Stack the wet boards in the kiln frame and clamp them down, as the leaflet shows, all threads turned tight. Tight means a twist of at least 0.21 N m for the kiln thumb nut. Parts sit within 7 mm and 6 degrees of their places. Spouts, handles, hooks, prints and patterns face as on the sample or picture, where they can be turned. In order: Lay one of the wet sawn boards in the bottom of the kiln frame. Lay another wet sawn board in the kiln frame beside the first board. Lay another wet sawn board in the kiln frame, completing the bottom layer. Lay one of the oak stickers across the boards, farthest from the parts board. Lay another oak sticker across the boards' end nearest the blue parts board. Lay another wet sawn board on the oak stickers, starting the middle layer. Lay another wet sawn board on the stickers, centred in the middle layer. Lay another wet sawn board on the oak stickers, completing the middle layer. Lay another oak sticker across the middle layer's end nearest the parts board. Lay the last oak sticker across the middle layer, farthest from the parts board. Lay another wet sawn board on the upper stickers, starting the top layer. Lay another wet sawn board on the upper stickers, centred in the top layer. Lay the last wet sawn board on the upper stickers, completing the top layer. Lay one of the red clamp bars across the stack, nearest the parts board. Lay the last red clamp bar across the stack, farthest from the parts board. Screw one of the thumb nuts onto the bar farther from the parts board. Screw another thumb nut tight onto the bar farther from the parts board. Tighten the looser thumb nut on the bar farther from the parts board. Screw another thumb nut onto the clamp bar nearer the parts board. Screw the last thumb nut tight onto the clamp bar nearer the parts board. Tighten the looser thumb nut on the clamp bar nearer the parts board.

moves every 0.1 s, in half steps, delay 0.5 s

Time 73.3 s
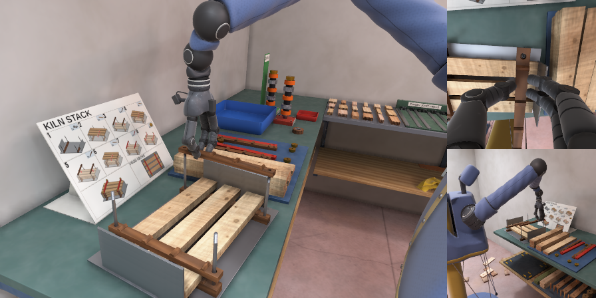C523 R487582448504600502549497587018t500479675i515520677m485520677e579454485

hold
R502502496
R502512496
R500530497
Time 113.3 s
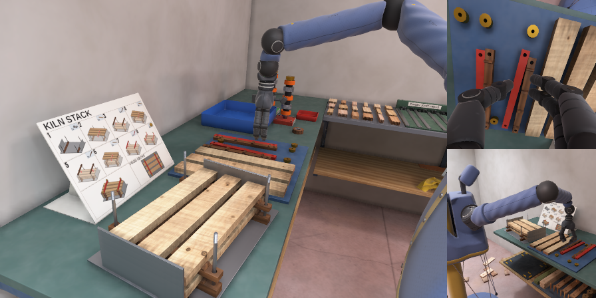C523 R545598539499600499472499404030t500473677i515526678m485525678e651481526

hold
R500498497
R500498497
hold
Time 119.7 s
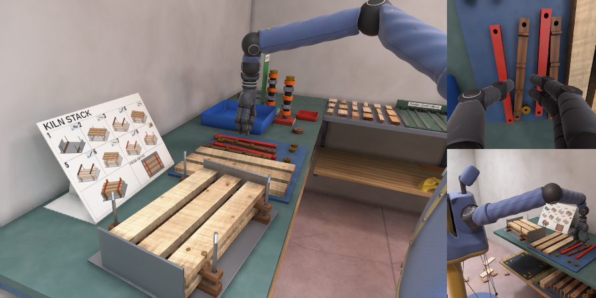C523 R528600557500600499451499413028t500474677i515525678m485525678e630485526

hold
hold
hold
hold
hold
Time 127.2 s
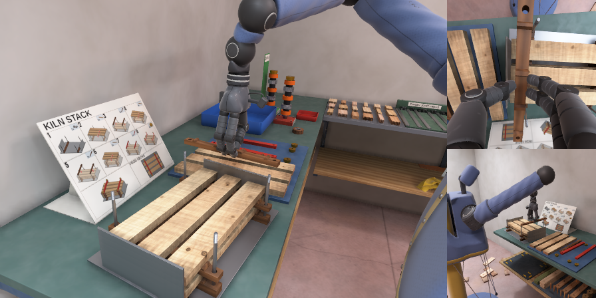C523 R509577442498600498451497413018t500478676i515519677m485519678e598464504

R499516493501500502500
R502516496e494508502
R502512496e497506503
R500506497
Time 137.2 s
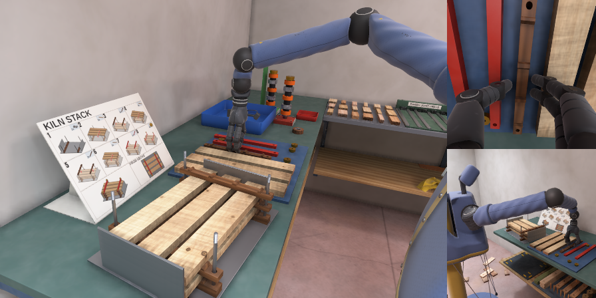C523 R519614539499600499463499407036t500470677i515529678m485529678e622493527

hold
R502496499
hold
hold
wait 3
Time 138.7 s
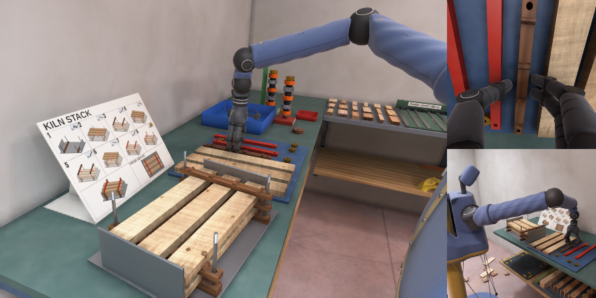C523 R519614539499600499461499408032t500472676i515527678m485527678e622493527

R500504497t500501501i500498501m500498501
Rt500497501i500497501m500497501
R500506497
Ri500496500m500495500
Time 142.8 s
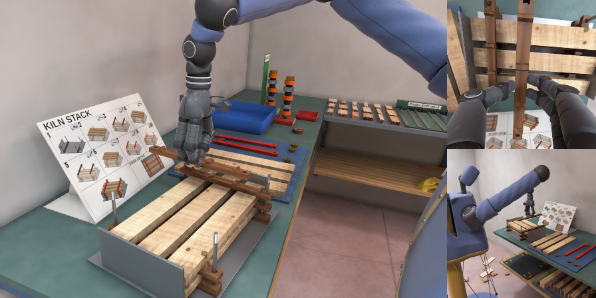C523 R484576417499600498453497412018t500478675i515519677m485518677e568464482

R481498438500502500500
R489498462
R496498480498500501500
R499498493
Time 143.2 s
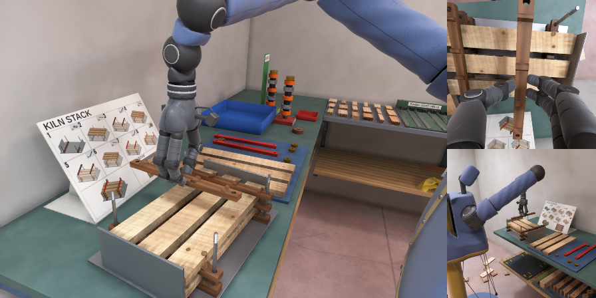C523 R477576395499600497452497412018t500478675i515519677m485518677e555464468

hold
hold
hold
hold
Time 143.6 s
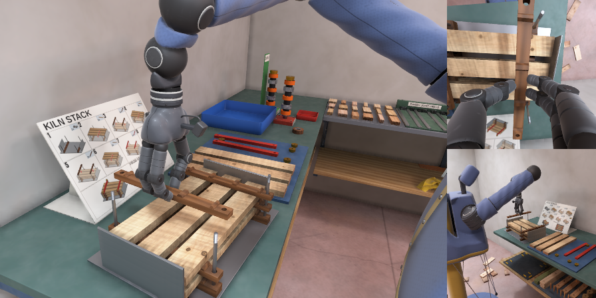C523 R473577384499600498451498413018t500478675i515519677m485518677e550465462

hold
R499498493
R495500485
R489506472
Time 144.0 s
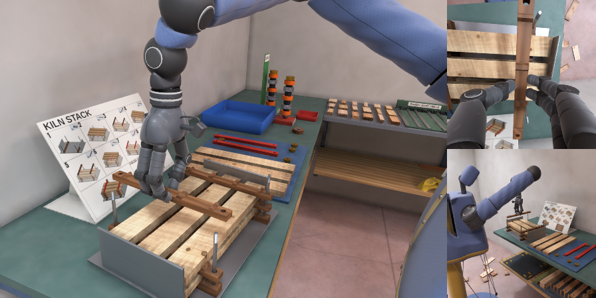C523 R473577383499600497451497413018t500478675i515519677m485518677e550466462

R486512465
R488516471e479508476
R493516482
R498516491
R502518496
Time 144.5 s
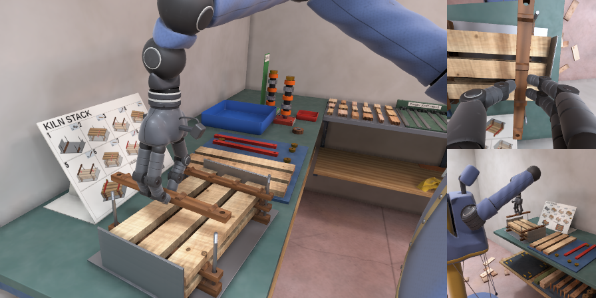C523 R472577381499600497451496413018t500478675i515519677m485518677e548466460

R502512499
R502506499
hold
hold
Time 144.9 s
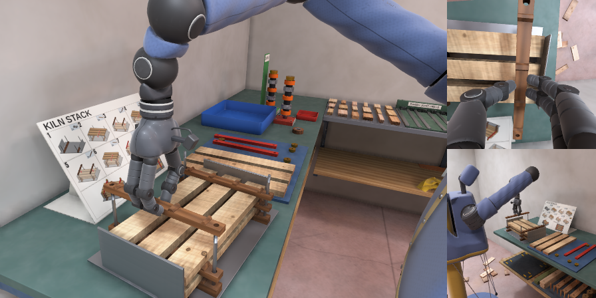C523 R470581376499600497451497413018t500478675i515519677m485518677e545468456

hold
R500502497
R500510497
R500528497
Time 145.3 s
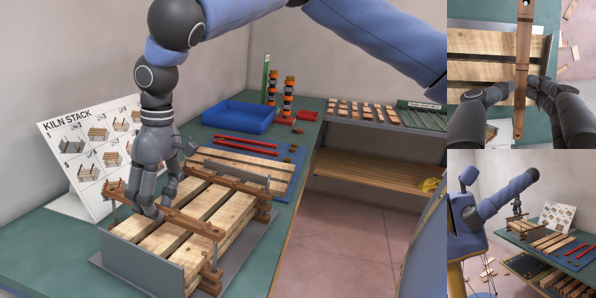C523 R470584377499600497451497413018t500478675i515519677m485518677e544469457

R502542499
R502548499
R502544496
R502536496e490522501
R502524499t500515495i500488496m500488496
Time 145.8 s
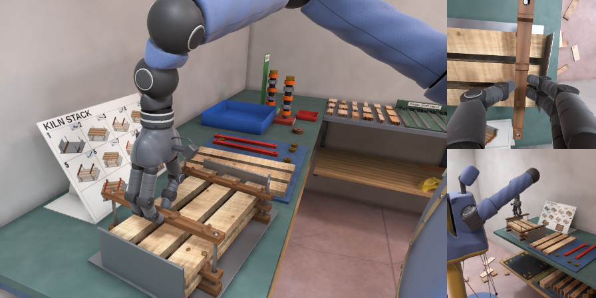C523 R470587376499600497451497413018t500478675i515519677m485518677e543472457

R502512499t500505499i500496499m500496499
R500504497t500499500i500501500m500501500
R500500497t500498500i500502500m500502500
Ri500502500m500502500
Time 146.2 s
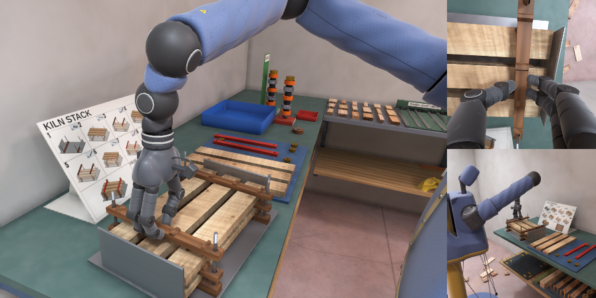C523 R470597376499600497451497413018t500478675i515519677m485519677e540477458

R502498499t500499500
R502496499t500499500
hold
hold
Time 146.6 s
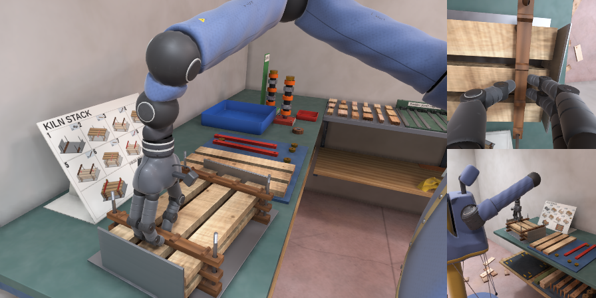C523 R470598377499600497451497413022t500476676i515520678m485520678e540478458

Ri500502500m500503500
Ri500503500
Rt500499500
R502494499
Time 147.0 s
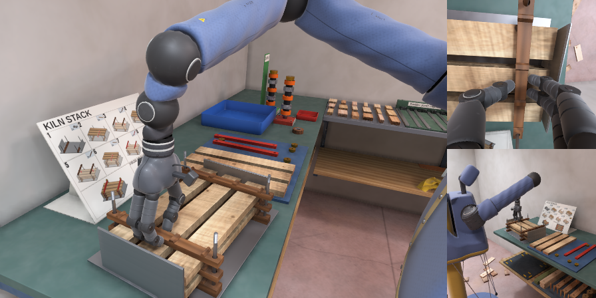C523 R470598377499600497451497413024t500475676i515521678m485521678e540478458

R502488499t500499501m500501500
R505476506
R510466521500498500500
R518456542500496500500
R525454560502496499500e542468540
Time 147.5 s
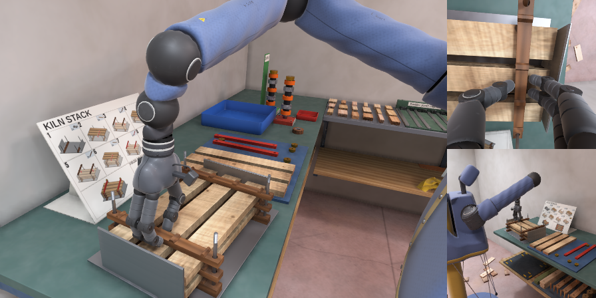C523 R470598377499600497451497413027t500474676i515524678m485524678e540478458

R534462579503496500500e553470552
R540474590502496499500e558480564
R541488597502496499500e561490571
R541496600t500496500i500504501m500504500e561496568
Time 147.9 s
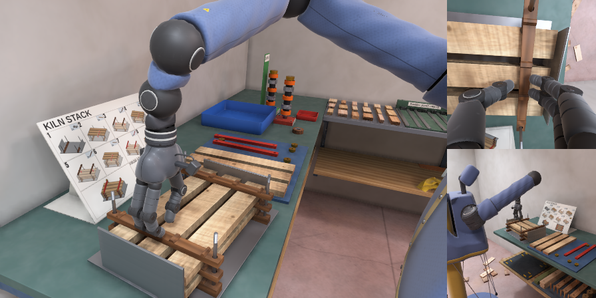C523 R472592381498600497453496412028t500474677i515524678m485525678e545474462

R542500601t500487500i500513501m500512500e563500567
R542500601502498499500t500484500i500517500m500516500e565502566
R541502600e565504563
R541502600502498499500e566502559
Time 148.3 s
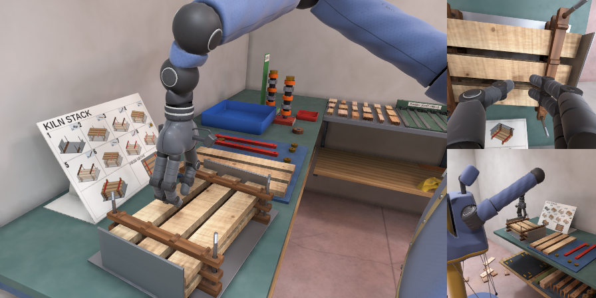C523 R480586401498600498455497411028t500474677i515524678m485525678e557469475

R541500600i500503500e568502555
R541500600502498499500e568504552
R544502600e569508549
R542502601502498499500e570506545
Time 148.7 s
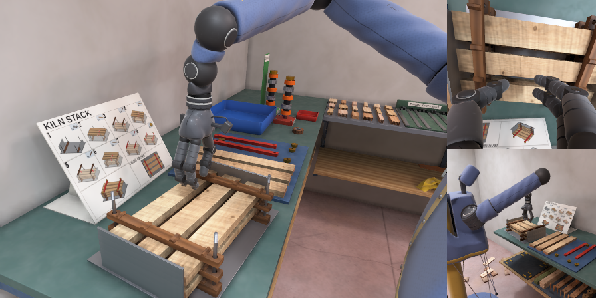C523 R488587423498600498457497410056t500460677i515539678m485539678e572469490

R542500601e571508542
R542500601503498500500e568508539
R541500600e565508536
R541500600502498499500e563510533
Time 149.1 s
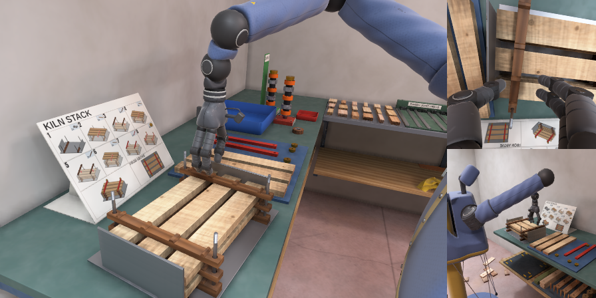C523 R497587446499600498458497409061t500458677i515542678m485541678e587469502

R542500601502498499500e563512530
R542502601e562510526
R542502601503498500500
R542500598
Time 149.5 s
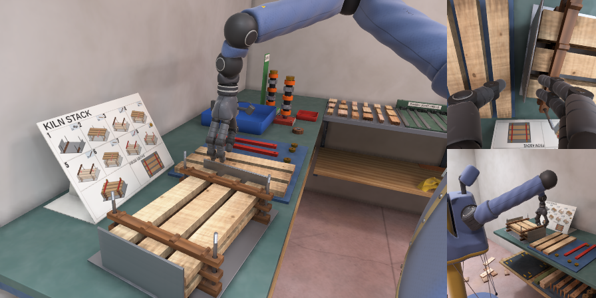C523 R506588468499600498459498409061t500457677i515542678m485541678e603470511

R541502597503498497500
R537502592503496497500e541508514
R533502575e535504510
R524500556e525506508
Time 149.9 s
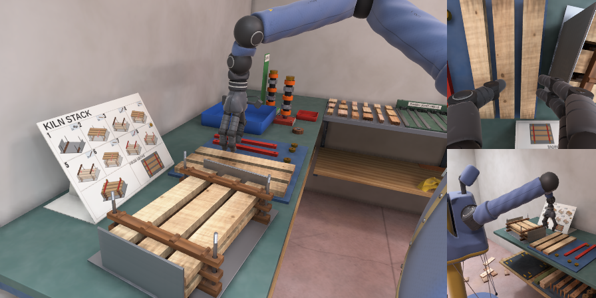C523 R514589491499600498461498408061t500457677i515542678m485541678e618472517

R516498534
R507496515
R503496503
hold
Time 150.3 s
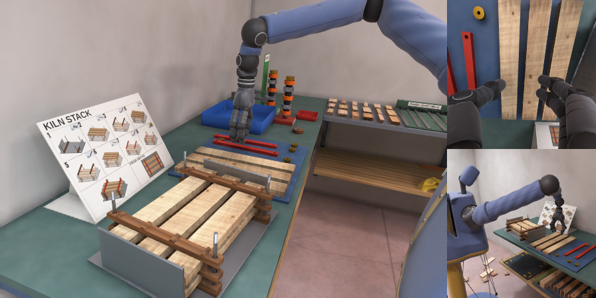C523 R522590511500600499463499407061t500457677i515542678m485541678e628474521

hold
hold
R500498497500498500500
hold
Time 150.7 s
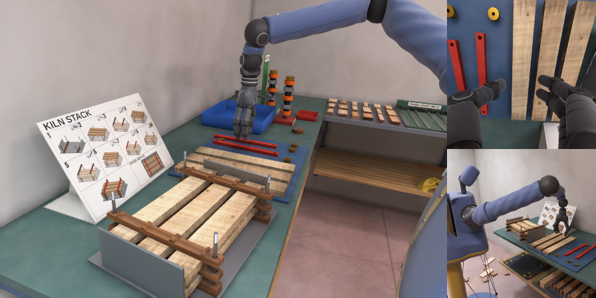C523 R524590516500600499463499407061t500457677i515542678m485541678e630474521

hold
hold
R500504497
R500518497
R502544496
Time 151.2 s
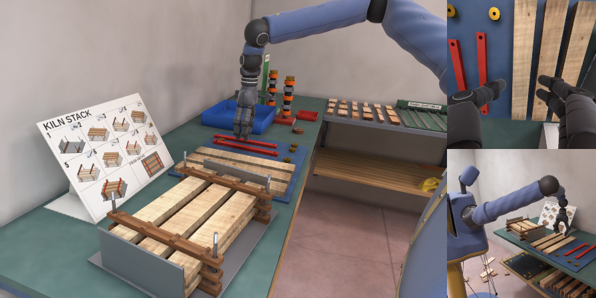C523 R524590516500600499463499407061t500457677i515542678m485541678e630474521

R502568496500498500500
R502582496e485544516
R500582497e485542513
R500566497e489538512
R502546496
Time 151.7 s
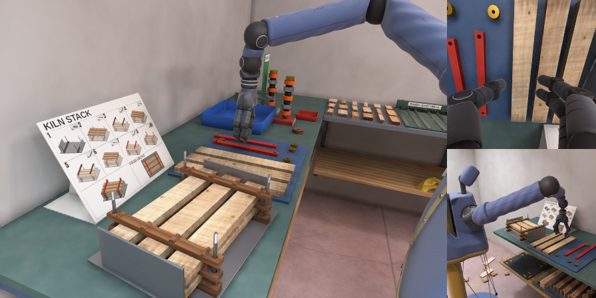C523 R524595516500600499463499407061t500457677i515542678m485541678e629477522

R500520497
R502508496t500505500i500496500m500496500e503526510
Ri500495500m500495500
R500502497t500506500
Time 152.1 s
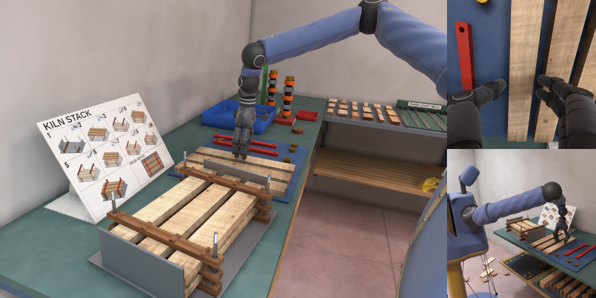C523 R524612516500600499464499407061t500457677i515542678m485541678e625485525

R500502497t500504499m500497500
Rt500512497i500491499m500491499
Rt500521494i500485497m500485497
Rt500523493i500483496m500483496
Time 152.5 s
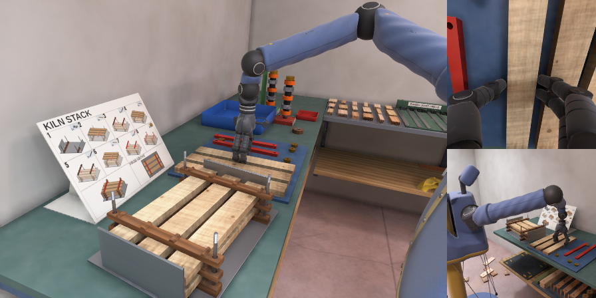C523 R524615516500600499464499407056t500460677i515539678m485538678e626489526

R500498497t500524493i500482496m500482496
R500494497
R500488497m500482496
R499472496
R499452490501498502500
R496434477501494502500
R491422462500488500500
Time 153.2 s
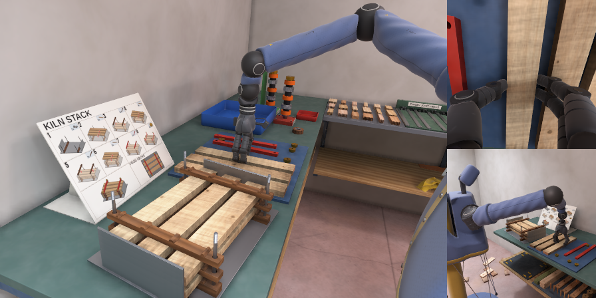C523 R524615516500600499464499407052t500462676i515537678m485537678e626489526

R483420443500482497500e482456479
R480424428502476499500e475452474
R478428416500472500500e472454474
R478428413500472500500e472456474
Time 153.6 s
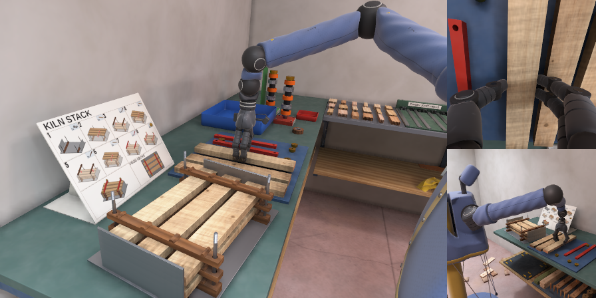C523 R524608514499600499466499406052t500462676i515537678m485537678e628486525

R477432412499470498500e468458472
R477438409499468498500e465462472
R477444406499468498500e464464470
R479452402499466498500e461468470
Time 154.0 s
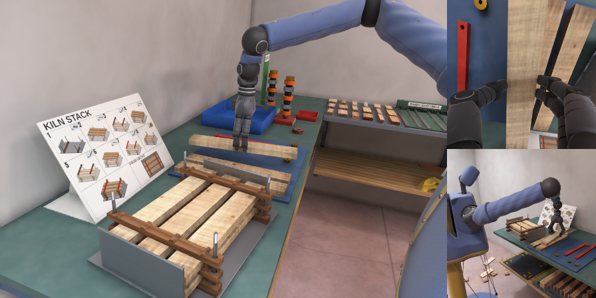C523 R520592500500600500482500402052t500462676i515537678m485537678e624475520

R478462400498464501500e459470467
R478468398498462501500e456472467
R479474396499462498500e450478466
R480478394499462498500e449480465
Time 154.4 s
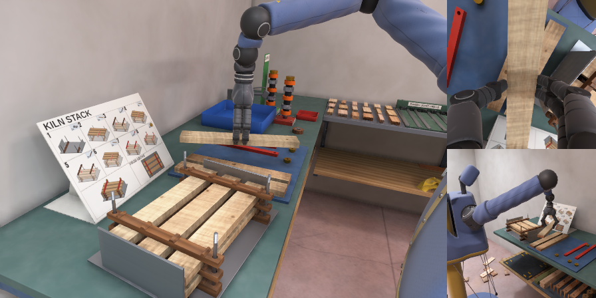C523 R516580481500600500505500400052t500462676i515537678m485537678e616465513

R481486392497462500500e447482463
R486490391498462501500e447486463
R487496390498462501500e443490462
R489502389498464501500e441494459
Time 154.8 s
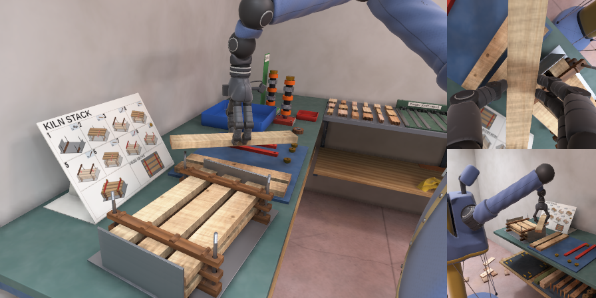C523 R512573459501600500533500405052t500462676i515537678m485537678e606458505

R489504389499464498500e438494456
R490504387499464498500e438496453
R490504390498464501500e440496451
R491504397498466501500e445496452
